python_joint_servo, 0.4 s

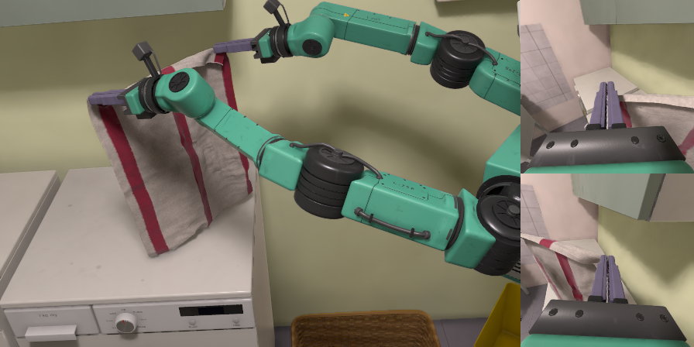R joints 110 2 -102 27 -90 24 19, 770 31 1328, 94 29 -18, 30 -96 -1, 2. L joints 109 29 -112 43 54 -29 -122, 802 344 1330, 96 21 -21, 22 -98 0, 2. Torso joints 816. Camera -108 875 1799, 57 -60 -56, -76 -64 -8
right.servo_j([1.919, 0.034, -1.786, 0.469, -1.562, 0.416, 0.332])
right.gripper.move(0.002)
left.servo_j([1.902, 0.499, -1.952, 0.748, 0.935, -0.501, -2.122])
left.gripper.move(0.002)
torso.move(0.816)

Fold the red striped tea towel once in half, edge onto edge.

right.servo_j([1.922, 0.050, -1.811, 0.509, -1.604, 0.404, 0.400])
right.gripper.move(0.003)
left.servo_j([1.886, 0.524, -1.947, 0.784, 0.875, -0.500, -2.071])
left.gripper.move(0.000)
torso.move(0.857)
